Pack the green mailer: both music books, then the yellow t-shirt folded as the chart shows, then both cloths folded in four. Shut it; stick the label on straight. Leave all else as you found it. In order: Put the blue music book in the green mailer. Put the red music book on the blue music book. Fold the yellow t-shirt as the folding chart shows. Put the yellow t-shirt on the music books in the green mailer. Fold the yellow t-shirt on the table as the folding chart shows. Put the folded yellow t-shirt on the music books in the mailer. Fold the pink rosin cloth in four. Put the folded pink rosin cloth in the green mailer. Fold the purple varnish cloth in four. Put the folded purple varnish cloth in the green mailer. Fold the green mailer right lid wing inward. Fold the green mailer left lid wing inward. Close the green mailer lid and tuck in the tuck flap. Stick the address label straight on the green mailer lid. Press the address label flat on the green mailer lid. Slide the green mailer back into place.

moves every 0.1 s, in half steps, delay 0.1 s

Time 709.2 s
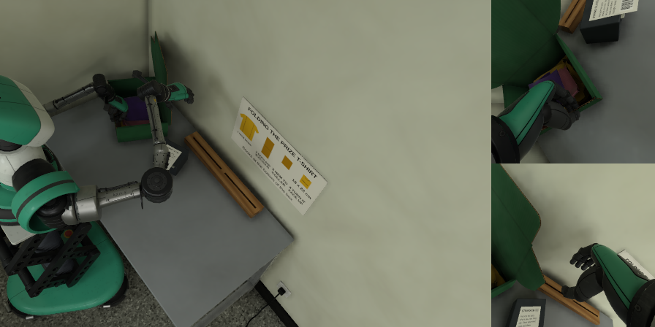C556 R490799504515598515569479569050t515514625i521579625m504580625r487580622l473581609e484775397 L425864524471595489410469468000t516460623i521446625m504445625r487445622l473447609e344843496

L517498480500490500500
L518498479500488500500
L519498477500486500500
L521500476500486500500
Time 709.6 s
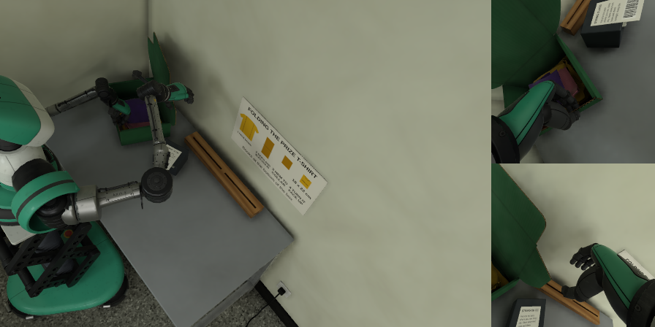C556 R490799504515598515569479569050t515514625i521579625m504580625r487580622l473581609e484775397 L429864520472595487413469461000t516460623i521446625m504445625r487446622l473447609e347844494

L519500477502486501500
L519498477500486503500
L519498477499486502500
L521498478500488500500
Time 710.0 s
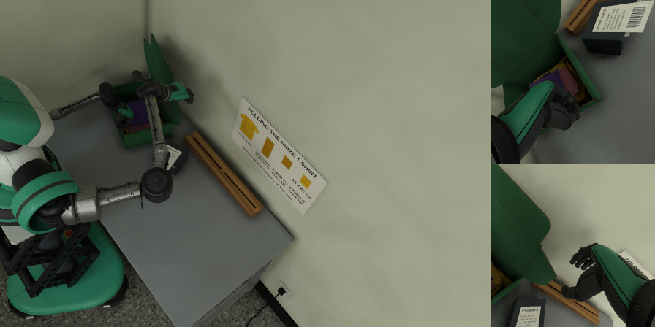C556 R490799504515598515569479569050t515514625i521579625m504580625r487580622l473581609e484775397 L433864515473595484418469452000t516460623i521446625m504445625r487445622l473447609e351845492

L520498480500488500500
L517498480500488500500
L517498480500488500500
L518498482500488500500
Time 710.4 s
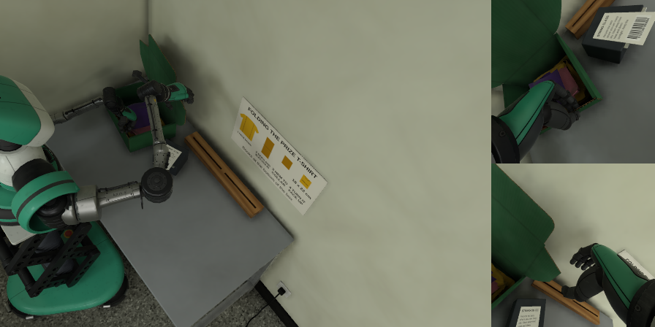C556 R490799504515598515569479569050t515514625i521579625m504580625r487580622l473581609e484775397 L437864511475595481423469445000t516460623i521446625m504445625r487445622l473447609e354846490

L520498483500488500500
L519498484500488500500
L514498486500490500500e509494505
L510498488500492500500e502492513
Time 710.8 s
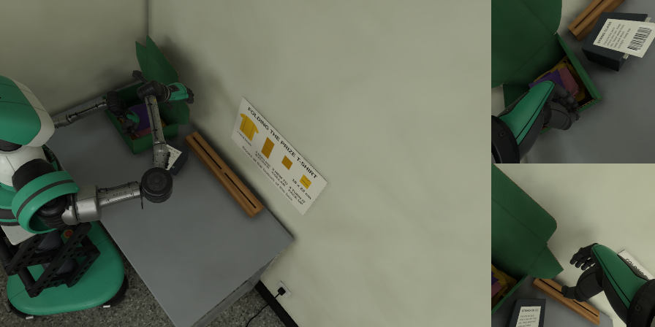C556 R490799504515598515569479569050t515514625i521579625m504580625r487580622l473581609e484775397 L441864507476595480427469439000t516460623i521446625m504445625r487445622l473447609e357845488

L506500492e502494513
L503500497500498500500
hold
L500498500t501484494m500504498r500501500
hold
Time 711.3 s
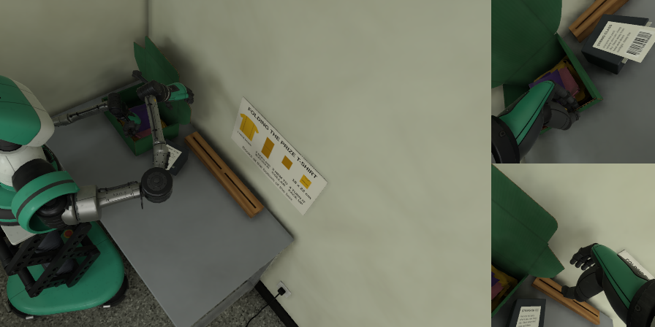C556 R490799504515598515569479569050t515514625i521579625m504580625r487580622l473581609e484775397 L442864507477595479428469438000t516460623i521447625m504445625r487445622l473447609e357845490

R502500501500502503500t500502500i500499500r500498500l500499500
R506502502503504505500t500506499i500497500m500498500
R512502505505504510500t500501500i500499500m499500500r500497500l500498500
R518502507510506513500t500505500i500497500m500498500
R519504511511508518500t499500500i500499500m500499500l500498500
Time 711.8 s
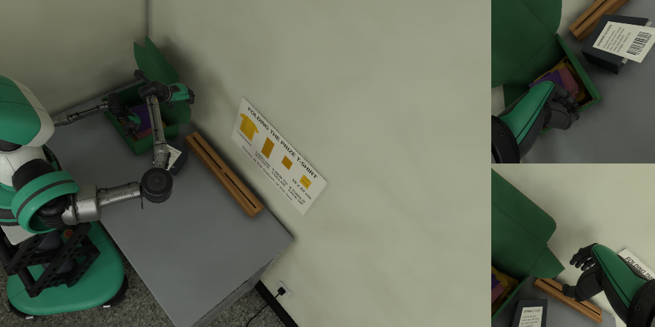C556 R491799505510598517572481567046t515517624i521577625m504579625r487578622l473580609e484776397 L442864507477595479428469438000t516460623i521446625m504445625r487445622l473447609e358845490

R522508511513508522500t500502500r500499500
R522508514515506523500t500506499i500496500m500498500r500498500l500498500
R525510514515506523500t500501500i500498500m500497500
R527514515515504523500t500504500i500497500m500499500r500497500l500497500
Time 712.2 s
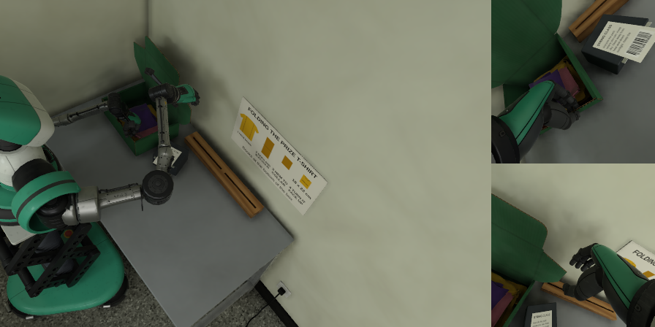C556 R495801508496596526578487562039t515522624i521574625m504577625r487576622l473578609e484780397 L442864507477595479428469438000t516460623i521446625m504445625r487445622l473447609e358845490

R531522519516502527500t500498500i500499500m500499500r500499500
R536532520517500530500t500500499r500497500l500498500
R536544523515498529500t500504500i500497500m500498500r500498500
R530546520513498522500t500501500i500499500m500496500r500498500l500498500
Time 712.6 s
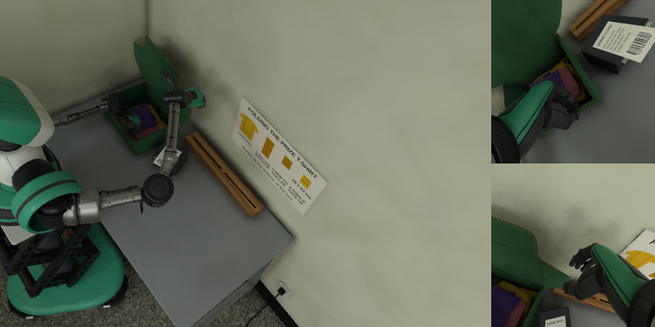C556 R501806513477590536580496560037t515522624i521573625m504575625r487573622l473575609e484786398 L442864507477595479428469438000t516460623i521446625m504445625r487445622l473447609e358845490

R515542513508500512500t500502500i500498500m500499500e497520503
R502538510t500499500m500499500r500499500e497512503
R492534512t500501500r500499500
R487532515500500500500t500505499i500497499m500498499r500498500l500499500
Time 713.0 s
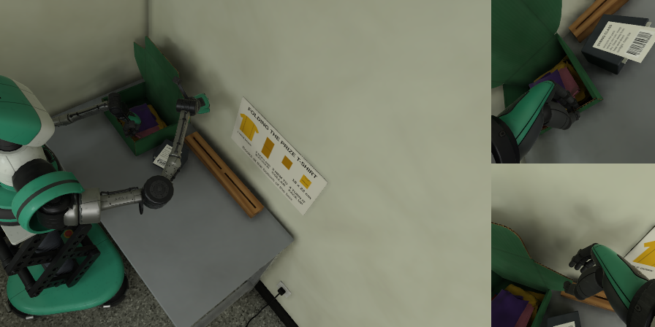C556 R504815516470587540580500560033t515524624i521570625m504573625r487572622l473574609e483790399 L442864507477595479428469438000t516460623i521446625m504445625r487445622l473447609e357844490

R487532515t500500501i500499500m500497500r500499500
R488528514t500502500i500498500m500499500r500499500l500498500
R490520512t500498501i500501501r500499500
R492512509t500499500m500499500
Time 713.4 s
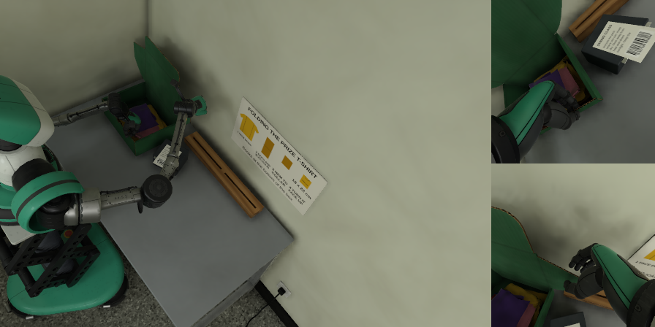C556 R501821519470587540580500560029t515525624i521569625m504571625r488571622l473572609e482792401 L442864507477595479428469438000t516460623i521446625m504445625r487445622l473447609e357845490

R496504505m500498500
R497500500
hold
hold
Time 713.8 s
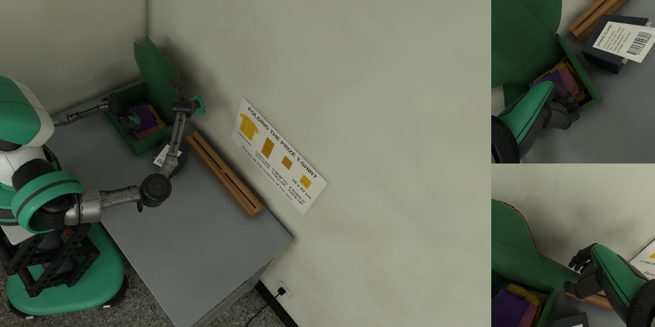C556 R500822520470587540580500560030t515524624i521570626m504569625r488570622l473572609e481792402 L442864507477595479428469438000t516460623i521446625m504445625r487445622l473447609e357845490

Rt500504500i500494499m500496500r500495500l500496500
Rt500505500l500495500
Ri500495500m500496500r500495500l500495500 Lt502483493i499510496
Ri500499500m500500501
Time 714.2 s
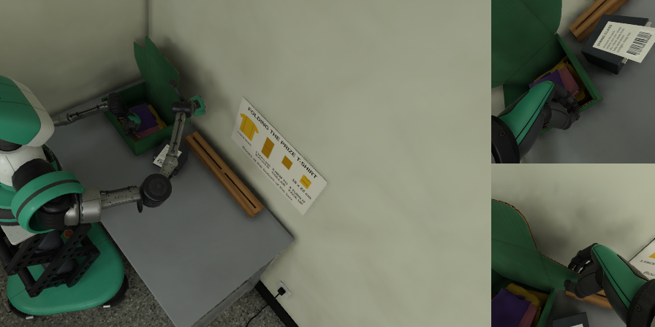C556 R500822520470587540580500560021t515528624i521564625m504565625r488565622l473567609e481793402 L442864507477595479428469438000t516460623i521446625m504445625r487445622l473447609e357845490

Rt501508498i500496499m500498499
Rt500499500i500499500m500499500
Rt500505498i500497499m500498499r500495500l500495500
Rt499497501i500501501m500500501r500499500l500499500
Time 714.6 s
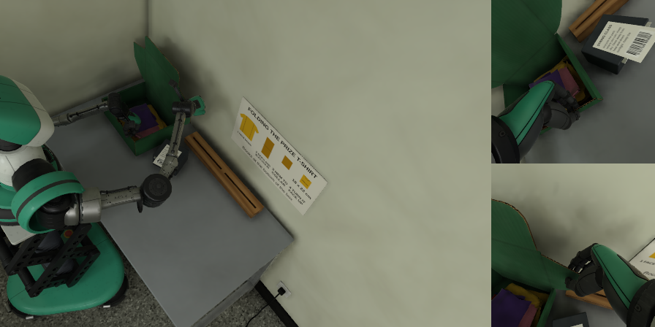C556 R500822520470587540580500560017t515531624i521562625m504564625r488563622l473565609e481792402 L442864507477595479428469438000t516460623i521447625m504445625r487445622l473447609e357845490

Rt500502501i500497501m500496501r500495500l500496500
Rm500496500l500497500
Rt500504501i500495500m500494500
Rt500505499i500496499m500498499l500498500
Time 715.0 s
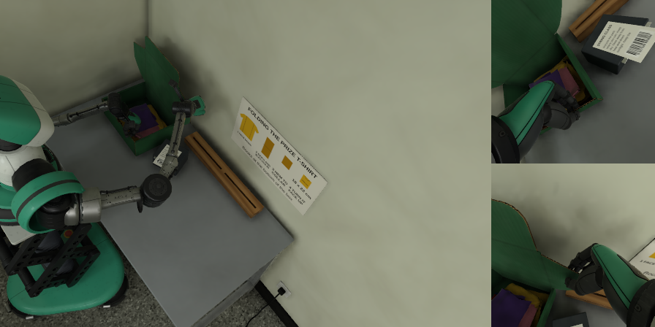C556 R500822520470587540580500560010t515534625i521558626m504559625r488558622l473561609e481792402 L442864507477595479428469438000t516460623i521447625m504445625r487445622l473447609e357845490

Rt501514495i500491497m500496498
Rt500502500i500499500m500499500
Rt500501501i500497501m500496501r500495500l500496500
Rt499495502i500502501
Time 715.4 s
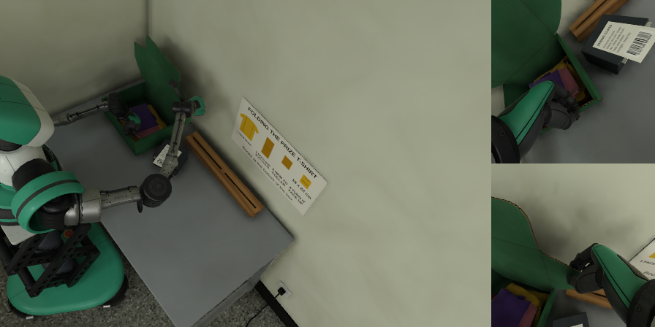C556 R500822520470587540580500560002t515538624i521555626m504556625r487556622l472558609e481792402 L442864507477595479428469438000t516460623i521447625m504445625r487445622l473447609e357845490

Rm500495500r500494500l500495500
Rt500503499i500497499m500499499r500499499l500494500
Rt501514495i499491497m500498498r500498499l500497500
Rt503523491i499486495m500496497r501497499l500496500
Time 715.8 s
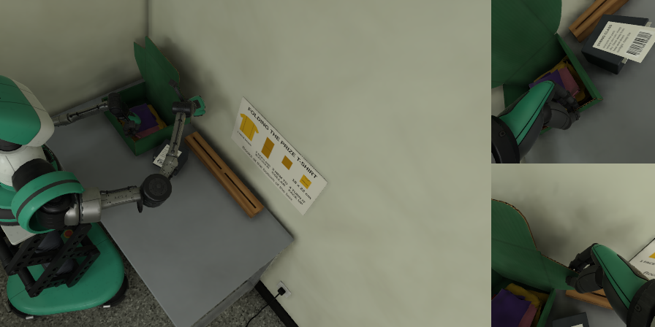C556 R500822520470587540580500560000t515538624i521553625m504554625r487554622l472553609e481793402 L442864507477595479428469438000t516460623i521447625m504445625r487445622l473447609e357845490

Rt503525489i499487495m500494497r501496499
Rr501496498
Rt503523490r500495498
R500498500r500496498
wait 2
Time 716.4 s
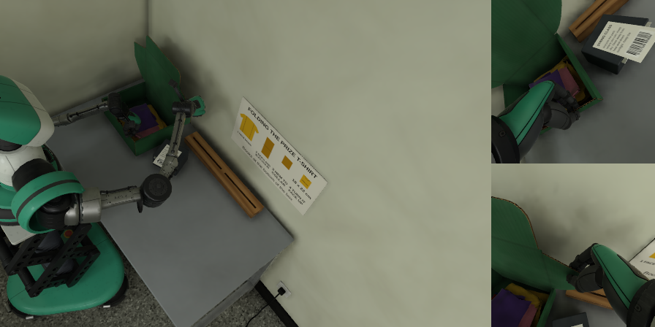C556 R500822520470587540580500560000t515540624i521552625m504553624r487553622l472550609e481793402 L442864507477595479428469438000t516460623i521447625m504445625r487445622l473447609e357845490

R497498497500506500500
R495498496500510500500
R491498495500516500500
R490498494500520500500
